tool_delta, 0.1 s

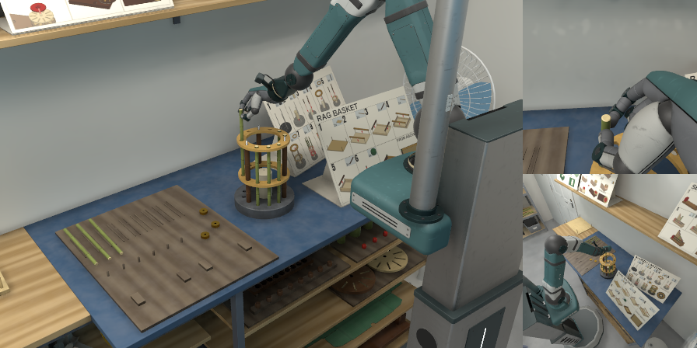R -70 616 1451, -60 79 -13, -23 -1 97, 0, tips 18 35 106, 20 55 108, 7 45 62. Base. Camera 1764, -1 48 88, 100 2 0

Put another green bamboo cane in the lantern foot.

R497500504500500500500t501507496i501493496m500500500 B500500500
